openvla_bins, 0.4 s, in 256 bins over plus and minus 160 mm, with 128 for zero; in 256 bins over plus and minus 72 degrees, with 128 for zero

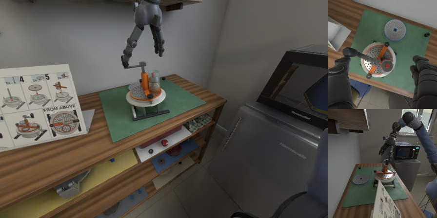R -86 -249 494, -24 60 76, 69 -44 57, 152, tips 0 -96 175, 15 91 178, -15 90 178. Base. Camera 388, 0 -80 -61

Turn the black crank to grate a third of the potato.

124 90 178 128 128 128 255 128 131 129 128 128 128 128 128 128 128 128 128
